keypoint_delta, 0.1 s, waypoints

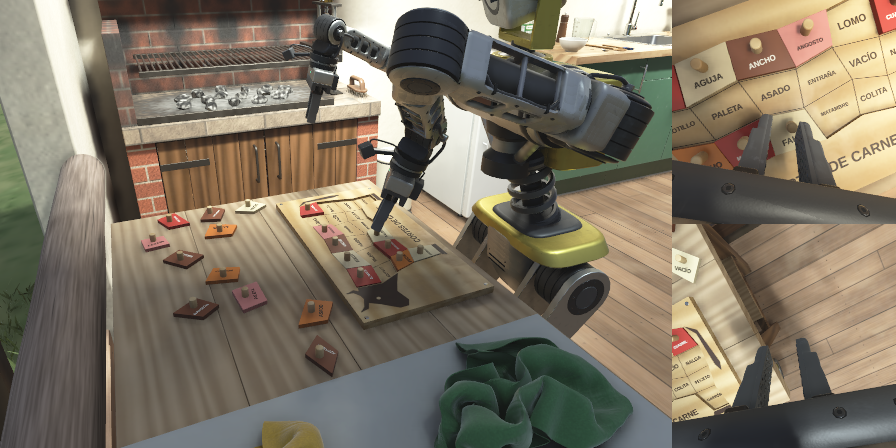R -65 327 1204, -24 97 -3, -16 0 99, 25. L 84 444 855, -36 93 6, 19 1 98, 25. Base. Camera 498, 0 47 88, 100 0 0

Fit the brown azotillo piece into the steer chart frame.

R500500500 L459480383505504489517504487 B500500500
